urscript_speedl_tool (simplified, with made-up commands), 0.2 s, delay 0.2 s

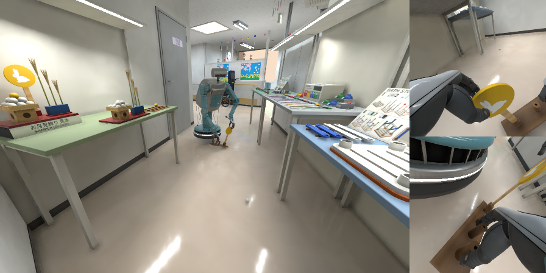R 143 888 2056, -25 95 -17, 77 31 56, 76, tips 16 2 125, 21 92 126, 5 94 125. L 394 730 2217, -35 89 -28, -56 4 83, 34, tips 15 -22 124, 21 -71 125, 4 -71 125. Base. Camera 1036, -1 37 93, 100 1 0

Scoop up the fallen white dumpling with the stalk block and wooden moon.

right: speedl(in_tool([0.000, 0.000, 0.000, 0.00, 0.00, 0.00]), a=5)
right: rq_move(94)
right: set_thumb([0.000, 0.000, 0.000])
right: set_index([0.000, 0.000, 0.000])
right: set_middle([0.000, 0.000, 0.000])
left: speedl(in_tool([0.029, -0.010, 0.053, -0.08, -0.13, 0.04]), a=5)
left: rq_move(164)
left: set_thumb([0.000, 0.000, 0.000])
left: set_index([0.000, 0.000, 0.000])
left: set_middle([0.000, 0.000, 0.000])
set_base([0.000, 0.000, 0.00])
